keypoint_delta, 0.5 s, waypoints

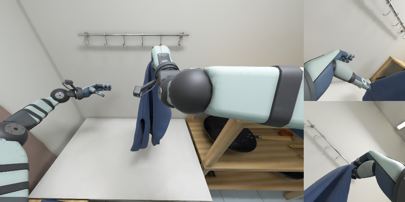R 10 98 391, -11 40 91, -7 -92 40, 0, tips 12 31 105, 18 44 106, 3 44 107, -10 39 103. L -259 288 501, 98 21 -1, -1 -1 -100, 81, tips 13 10 103, 18 -89 104, 3 -89 105, -11 -90 102. Base. Head 0 35. Camera 696, 0 58 81, 100 0 0

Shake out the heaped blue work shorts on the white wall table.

R500500500499500499499500499t508543470i496472483m503482489r500500500 L500500500 B500500500 E500501
